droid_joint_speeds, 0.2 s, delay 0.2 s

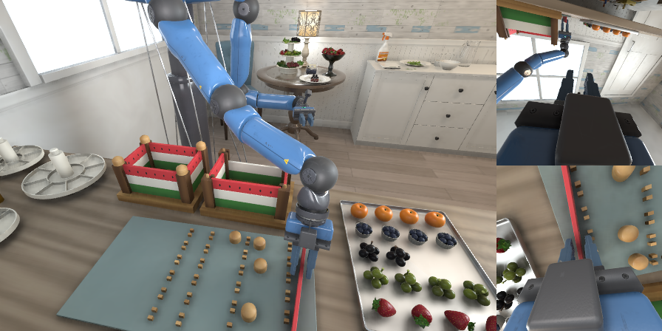R joints 18 51 34 -19 -73 60, 693 -484 38, 11 -37 -92, -96 -29 0, 24. L joints 22 -13 102 90 -80 89, 452 130 101, 54 -84 0, 84 54 0, 24. Torso joints 664. Base. Camera 768 -806 539, -46 68 -57, 83 55 -1

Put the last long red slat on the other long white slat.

[0.00, 0.00, 0.00, 0.00, 0.00, 0.00, 1.00, 0.00, 0.00, 0.00, 0.00, 0.00, 0.00, 0.75, 0.000, 0.000, 0.000, 0.00]
